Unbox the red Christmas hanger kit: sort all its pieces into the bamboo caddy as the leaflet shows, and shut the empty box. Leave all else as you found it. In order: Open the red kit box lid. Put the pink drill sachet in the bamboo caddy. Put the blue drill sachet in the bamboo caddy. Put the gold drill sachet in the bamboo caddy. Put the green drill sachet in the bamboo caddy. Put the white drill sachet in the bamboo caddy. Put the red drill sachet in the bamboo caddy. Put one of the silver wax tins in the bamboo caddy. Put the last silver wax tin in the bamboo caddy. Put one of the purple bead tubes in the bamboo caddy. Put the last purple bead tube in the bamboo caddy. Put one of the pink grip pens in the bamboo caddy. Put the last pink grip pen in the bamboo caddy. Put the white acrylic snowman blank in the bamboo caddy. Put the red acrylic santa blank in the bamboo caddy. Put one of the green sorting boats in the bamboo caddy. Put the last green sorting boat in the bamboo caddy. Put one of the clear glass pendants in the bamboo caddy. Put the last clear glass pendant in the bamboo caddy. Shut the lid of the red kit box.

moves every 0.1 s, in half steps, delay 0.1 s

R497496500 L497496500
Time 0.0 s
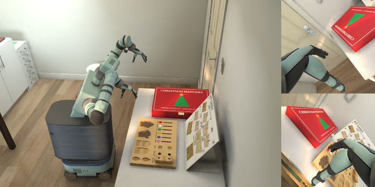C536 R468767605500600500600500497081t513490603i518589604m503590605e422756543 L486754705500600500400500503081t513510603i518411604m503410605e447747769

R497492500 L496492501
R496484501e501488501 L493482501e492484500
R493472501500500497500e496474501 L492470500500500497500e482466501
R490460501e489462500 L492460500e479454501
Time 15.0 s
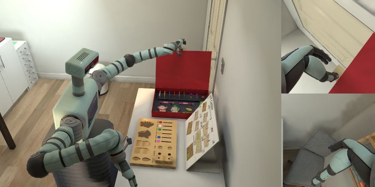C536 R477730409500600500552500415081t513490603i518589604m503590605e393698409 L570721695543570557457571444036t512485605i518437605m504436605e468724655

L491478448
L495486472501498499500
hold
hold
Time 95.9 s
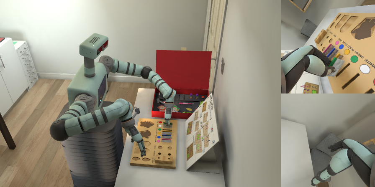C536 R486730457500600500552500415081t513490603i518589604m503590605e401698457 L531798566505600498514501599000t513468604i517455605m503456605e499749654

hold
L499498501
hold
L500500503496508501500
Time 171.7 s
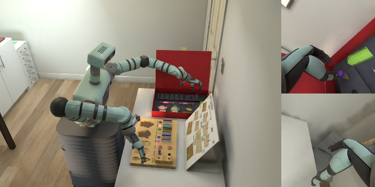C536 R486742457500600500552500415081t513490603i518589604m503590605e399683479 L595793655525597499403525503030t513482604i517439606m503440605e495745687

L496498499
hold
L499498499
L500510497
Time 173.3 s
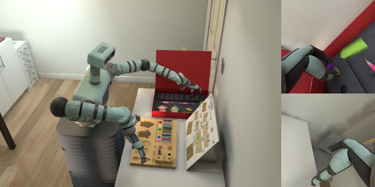C536 R486742457500600500552500415081t513490603i518589604m503590605e399683479 L596805655526597499403526503026t513480604i517443606m503442605e495751684

Lt500497500i500505500m500505500
Lt500497500m500505500
Lt500497500i500504500m500505500
Lt500496500i500505500m500505500
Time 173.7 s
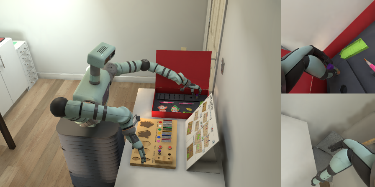C536 R486742457500600500552500415081t513490603i518589604m503590605e399683479 L596805654526597499403526503014t513476604i517449605m503449605e495751684

Lt500496500i500505500m500505500
Lt500501500i501500500m500503500
Lt500496499i500503499m500501499
Lt500491497i500505497m500501498
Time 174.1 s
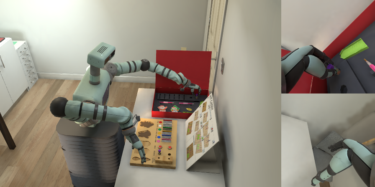C536 R486742457500600500552500415081t513490603i518589604m503590605e399683479 L596805654526597499403526503012t513476605i518451606m503452606e495751684

hold
Lt501491498i500505498m500502499
Lm500503499
Li499505499
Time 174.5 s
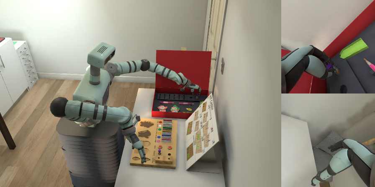C536 R486742457500600500552500415081t513490603i518589604m503590605e399683479 L596805654526597499403526503009t513473604i518452605m503451605e495751684

hold
hold
hold
hold
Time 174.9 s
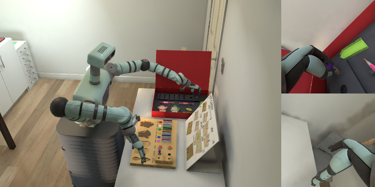C536 R486742457500600500552500415081t513490603i518589604m503590605e399683479 L596805654526597499403526503009t513473604i518452605m503451605e495751684

L497496497
hold
L497496500
hold
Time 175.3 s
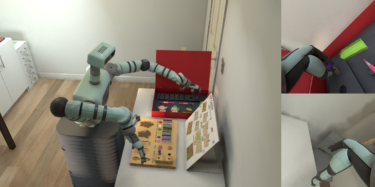C536 R486742457500600500552500415081t513490603i518589604m503590605e399683479 L596805654526597499403526503009t513473604i518452605m503451605e495751684

hold
L497472500
L496444499
L489422491
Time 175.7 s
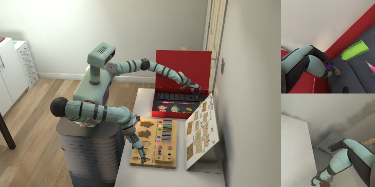C536 R486742457500600500552500415081t513490603i518589604m503590605e399683479 L596801654526597499404526503009t513473604i518452605m503451605e495750685

L479414478500502500500
L461432454500506500500
L442460431500508500500t500491498i500506498m501504499
L433480420500508500500e496486507
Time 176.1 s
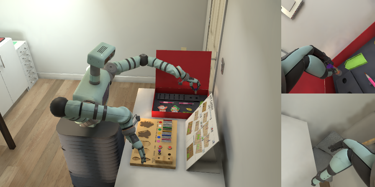C536 R486742457500600500552500415081t513490603i518589604m503590605e399683479 L591787648526596498404526505009t513473604i518452605m503451605e493742689

L432490415500510500500
L434494414500510503500t501491497i499506498
L434496414500510503500
L435496413499510501500
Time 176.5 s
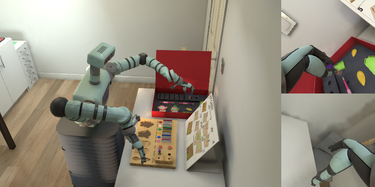C536 R486742457500600500552500415081t513490603i518589604m503590605e399683479 L575784628526597497404526512009t513473605i518453605m504451605e493741690

L436496411499510501500
L439498411500510500500e523506466
L441498410500510500500
L442498409499512501500
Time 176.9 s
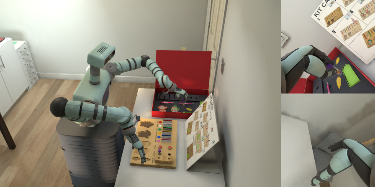C536 R486742457500600500552500415081t513490603i518589604m503590605e399683479 L561784608526596495406526520009t513473604i518453605m504452605e496742684

L446498407499512501500
L449500407500510500500
L451500406500510500500e528510428
L454500403499512501500e525506425
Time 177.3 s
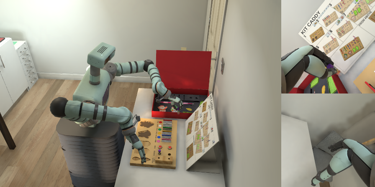C536 R486742457500600500552500415081t513490603i518589604m503590605e399683479 L550784587525597493407526527009t513473604i518453605m504452605e502746672

L456500403499512501500
L461500402500510500500
L463502402500510500500
L466504402500512500500
